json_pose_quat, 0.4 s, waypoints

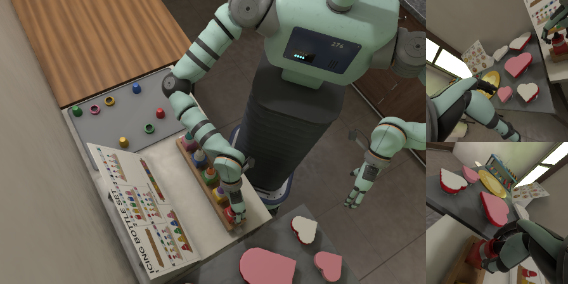R 502 -86 109, -1 -1 -100, 83 56 -1, 45, tips 13 11 104, 18 68 105, 3 68 105. L 374 210 245, 0 0 -100, -100 0 0, 81, tips 13 10 103, 18 -89 104, 3 -90 105. Base. Camera 800 -135 1137, -44 -8 -90, -31 95 7
{"right": {"position": [0.502, -0.086, 0.109], "rotation": [0.001, 0.467, 0.884, -0.008], "gripper": 0.045, "thumb": [0.013, 0.011, 0.104], "index": [0.018, 0.068, 0.105], "middle": [0.003, 0.068, 0.105]}, "left": {"position": [0.374, 0.210, 0.245], "rotation": [0.001, 0.707, -0.707, 0.000], "gripper": 0.081, "thumb": [0.013, 0.010, 0.103], "index": [0.018, -0.089, 0.104], "middle": [0.003, -0.090, 0.105]}, "base": [0.000, 0.000, 0.000]}

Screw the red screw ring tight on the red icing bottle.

{"right": {"position": [0.503, -0.088, 0.110], "rotation": [0.000, 0.097, 0.995, -0.006], "thumb": [0.013, 0.010, 0.104], "middle": [0.003, 0.069, 0.105]}}
